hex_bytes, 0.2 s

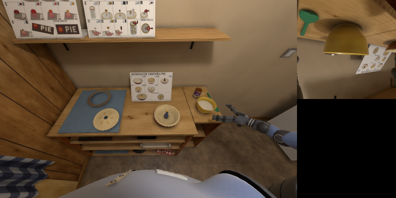R 614 718 491, -54 36 76, -81 0 -58, 152, tips 0 -107 168, 15 105 169, -15 105 169. Base. Head 0 49. Camera 835, -1 75 66, 100 1 0

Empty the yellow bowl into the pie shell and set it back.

8AC79C7F9800800800000800800800800800800800800800800800800800800
